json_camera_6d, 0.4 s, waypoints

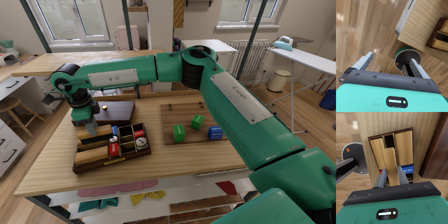R -284 65 533, -1 78 63, -30 -60 74, 32. L -580 103 302, 0 78 63, 92 -24 30, 110. Base. Head -23 39. Camera 540, 0 -77 -63
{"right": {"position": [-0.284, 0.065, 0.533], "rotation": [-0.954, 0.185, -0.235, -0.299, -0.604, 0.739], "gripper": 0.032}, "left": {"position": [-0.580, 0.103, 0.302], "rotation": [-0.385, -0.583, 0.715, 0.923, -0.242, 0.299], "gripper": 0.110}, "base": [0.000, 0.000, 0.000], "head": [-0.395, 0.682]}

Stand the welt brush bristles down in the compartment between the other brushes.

{"right": {"position": [-0.316, 0.093, 0.547], "rotation": [-0.952, 0.187, -0.241, -0.305, -0.605, 0.736], "gripper": 0.024}, "left": {"position": [-0.580, 0.103, 0.302], "rotation": [-0.385, -0.584, 0.715, 0.923, -0.242, 0.299], "gripper": 0.110}, "base": [0.000, 0.000, 0.000], "head": [-0.394, 0.682]}
